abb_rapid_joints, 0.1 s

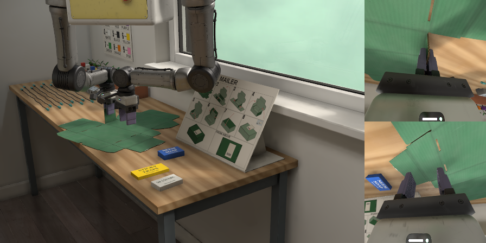R joints 19 3 -88 93 19 -90 126, 185 102 882, 0 0 -100, 62 79 0, 50. L joints 3 8 2 82 7 -85 -25, 411 309 833, 0 0 -100, 36 93 0, 2. Torso joints 578. Base. Camera -1323 -676 1421, 89 32 -31, 33 -94 -3
T_ROB_R: MoveAbsJ [19.1,3.3,-88.0,93.3,19.2,-90.5,126.3], vmax, fine, tool0;
T_ROB_R: g_MoveTo 50.0;
T_ROB_L: MoveAbsJ [2.8,7.6,2.4,81.7,7.3,-84.5,-24.6], vmax, fine, tool0;
T_ROB_L: g_MoveTo 2.3;
Set_torso [577.5];
Set_base [0.0,0.0,0.0];

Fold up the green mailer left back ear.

T_ROB_R: MoveAbsJ [19.1,3.2,-88.0,93.2,19.2,-90.4,126.3], vmax, fine, tool0;
T_ROB_L: MoveAbsJ [1.7,6.8,-2.1,83.5,6.8,-84.6,-28.0], vmax, fine, tool0;
T_ROB_L: g_MoveTo 0.0;
